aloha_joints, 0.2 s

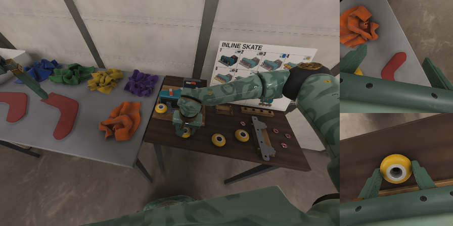R joints 91 33 -107 112 -131 88 -103, 417 -125 820, 1 -1 -100, 34 94 -1, 58. L joints 146 66 -116 118 155 -120 117, 398 320 1108, 0 0 -100, -45 89 0, 110. Torso joints 289. Base. Camera 159 -12 1316, 60 -10 -80, -16 -99 0
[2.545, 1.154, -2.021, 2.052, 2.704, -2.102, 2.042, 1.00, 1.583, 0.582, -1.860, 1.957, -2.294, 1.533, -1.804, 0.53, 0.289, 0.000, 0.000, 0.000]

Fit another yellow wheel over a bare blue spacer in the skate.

[2.545, 1.154, -2.021, 2.053, 2.704, -2.102, 2.043, 1.00, 1.617, 0.593, -1.850, 1.977, -2.269, 1.556, -1.817, 0.44, 0.289, 0.000, 0.000, 0.000]
